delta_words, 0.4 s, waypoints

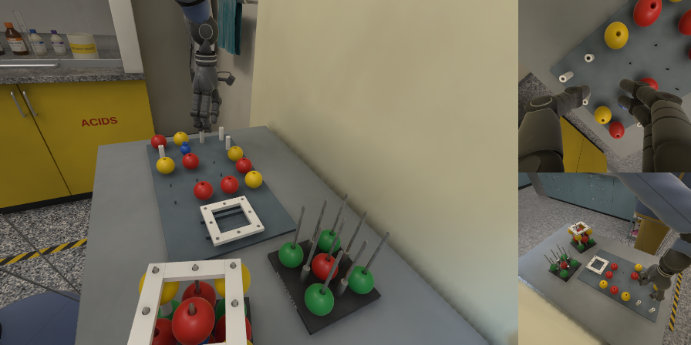R -134 349 746, 2 100 -3, -25 -2 -97, 48, tips 0 -36 176, 15 35 178, -15 35 178. Base. Camera 471, 5 59 81, 100 -9 0

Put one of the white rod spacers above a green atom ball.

R left 40 down 14 away 62 tipaway 2 cw 1 tipleft 1 close 1t500500500i500500500m500500500
